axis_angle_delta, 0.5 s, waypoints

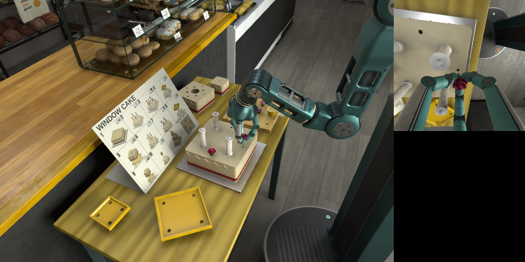R 379 -72 113, -6 7 -100, -64 76 9, 11, tips 0 -12 152, 11 6 152, -13 8 152. Base. Camera 442 666 782, 10 -75 -65, -100 -7 -7

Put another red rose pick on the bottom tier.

position: 0.0 -0.2 -1.5; rotation: -0.97 0.24 -0.05 0.5; gripper: 0.0; thumb: 0.0 0.8 -0.3; index: -1.1 -0.7 -0.6; middle: 1.1 -0.6 -0.6
